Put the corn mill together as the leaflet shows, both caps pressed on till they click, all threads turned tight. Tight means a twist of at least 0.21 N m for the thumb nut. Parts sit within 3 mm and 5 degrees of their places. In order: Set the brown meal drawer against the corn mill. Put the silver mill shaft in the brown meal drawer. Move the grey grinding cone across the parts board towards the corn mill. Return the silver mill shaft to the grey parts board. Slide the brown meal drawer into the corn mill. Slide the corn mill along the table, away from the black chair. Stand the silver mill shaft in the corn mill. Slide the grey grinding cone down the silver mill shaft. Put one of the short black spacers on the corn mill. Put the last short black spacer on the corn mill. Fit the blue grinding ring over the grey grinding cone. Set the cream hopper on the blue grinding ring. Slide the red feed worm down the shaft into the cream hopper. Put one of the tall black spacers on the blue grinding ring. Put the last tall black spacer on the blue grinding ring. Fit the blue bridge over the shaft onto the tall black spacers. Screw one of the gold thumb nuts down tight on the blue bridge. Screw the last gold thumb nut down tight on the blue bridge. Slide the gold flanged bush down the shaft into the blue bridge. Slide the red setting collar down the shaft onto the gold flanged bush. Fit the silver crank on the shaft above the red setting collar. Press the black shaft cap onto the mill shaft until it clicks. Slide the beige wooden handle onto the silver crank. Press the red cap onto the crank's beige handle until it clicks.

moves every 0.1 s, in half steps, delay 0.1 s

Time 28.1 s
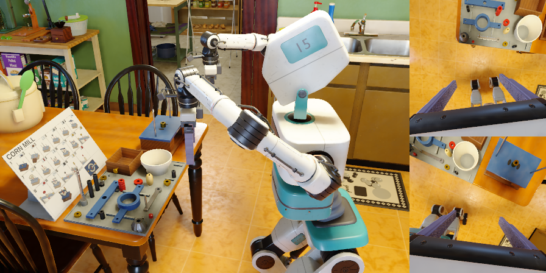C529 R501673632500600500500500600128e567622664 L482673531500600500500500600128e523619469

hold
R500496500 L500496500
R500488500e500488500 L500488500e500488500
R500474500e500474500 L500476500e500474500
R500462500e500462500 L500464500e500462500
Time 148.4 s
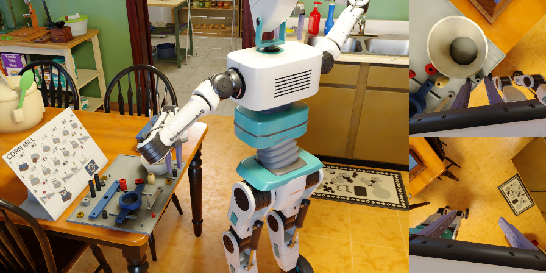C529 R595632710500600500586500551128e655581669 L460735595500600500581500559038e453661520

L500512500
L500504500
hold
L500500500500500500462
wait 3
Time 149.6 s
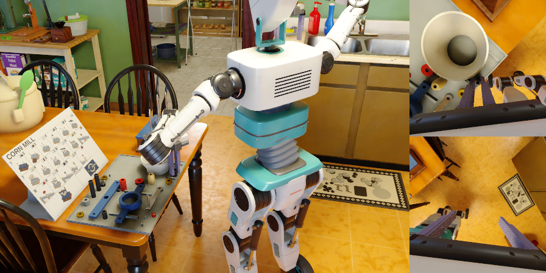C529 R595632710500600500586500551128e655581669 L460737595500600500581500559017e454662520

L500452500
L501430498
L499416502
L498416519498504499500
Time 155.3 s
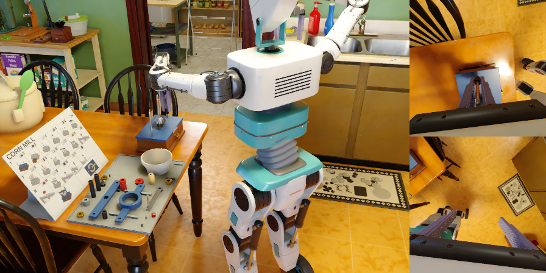C529 R595632710500600500586500551128e655581669 L445711695500600500596500472017e451640620

L500514500
L500504500
hold
hold
L500500500500500500515
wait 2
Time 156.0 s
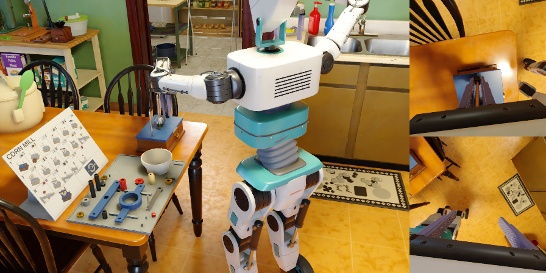C529 R595632710500600500586500551128e655581669 L445717695500600500596500472017e452643620

hold
hold
hold
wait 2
L500476500
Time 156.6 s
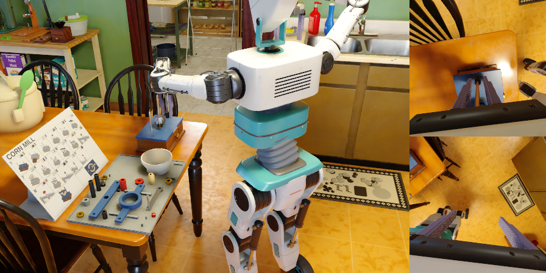C529 R595632710500600500586500551128e655581669 L445717695500600500596500472032e452643620

L500450500
L500426500
L500412500
L500404500e497448503
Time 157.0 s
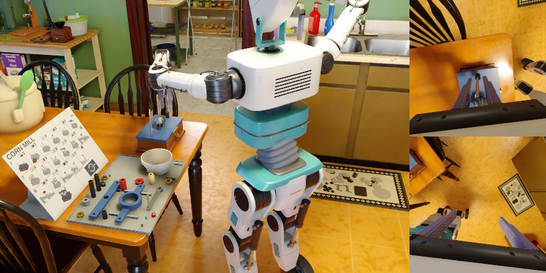C529 R595632710500600500586500551128e655581669 L445708695500600500596500472032e450638620

L499402497
L497406488500498500500
L494412473498494499506
L485430445498484499500
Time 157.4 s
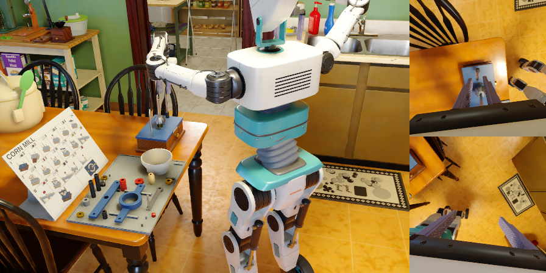C529 R595632710500600500586500551128e655581669 L445684693500600501596501473032e449628619

L476450420500476500500
L471470402500472500500
L471482396498472499500e448498405
L471498396496472498500e456502405
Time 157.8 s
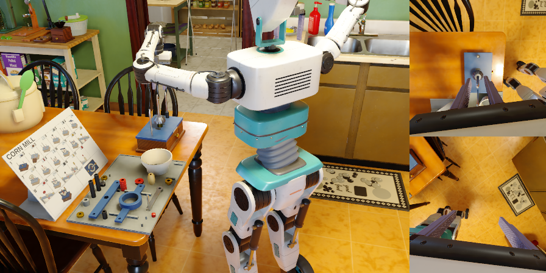C529 R595632710500600500586500551128e655581669 L440674675499600501600501491038e439625605

L471510396498472499500e463510401
L470520398499470497500e470518399
L470526398499470497500e479514399
L470532398496474498500
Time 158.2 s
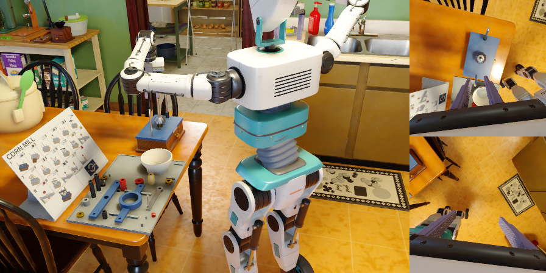C529 R595632710500600500586500551128e655580669 L434675656499600501600501509038e431627583

L471532400498476499500
L474534406499474497500
L475536408498472499500
L474538410498472499500
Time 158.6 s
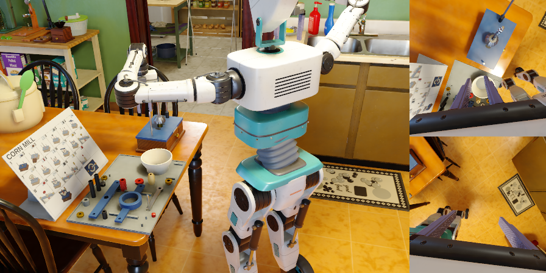C529 R595632710500600500586500551128e655581669 L429682634500600501596500529038e429630560

L474538406498472499500
L473540403500472500500
L472540405500474500500
L472540405498474499500
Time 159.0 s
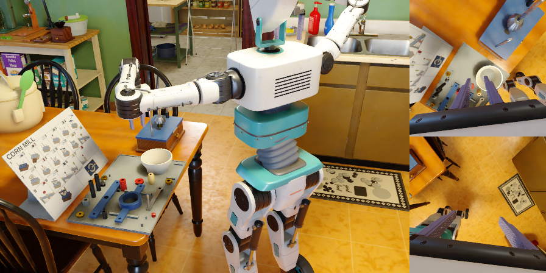C529 R595632710500600500586500551128e655581669 L422692611499600501586500551038e434630539

L472540405498472499500
L473540403500472500500
L473542403500474500500
L472540405500474500500
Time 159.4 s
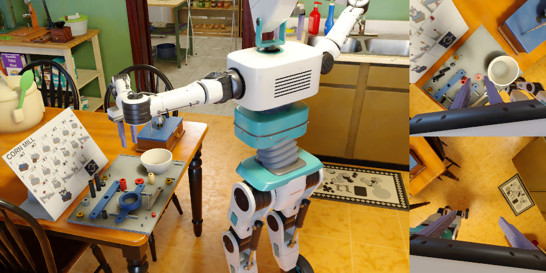C529 R595632710500600500586500551128e655581669 L416701590500600500574500567038e443627522

L472540405500474500500e544488449
L474540404500472500500e540494458
L472540405500472500500
L472540405500474500500
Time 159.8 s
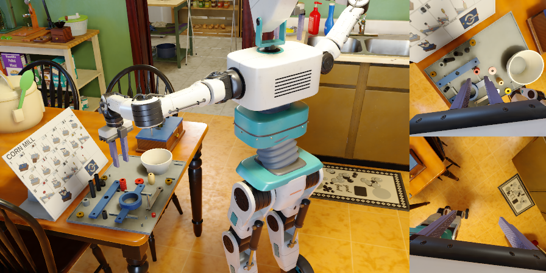C529 R595632710500600500586500551128e655581669 L411710569500600501558499581038e453625511

L473540403499474502500
L473540403497472501500
L472540405500472500500
L472538409500474500500e514506489
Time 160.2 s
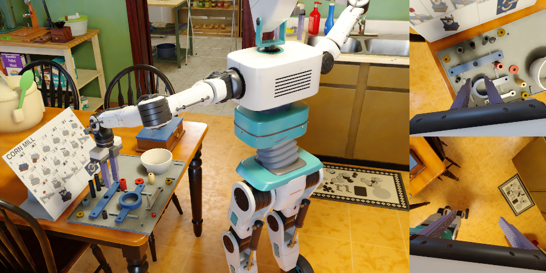C529 R595632710500600500586500551128e655581669 L405719548500600500541500591038e459622506

L476536415499476502500e510508491
L480528435499482502500e507508494
L488518453497488501500
L494508478
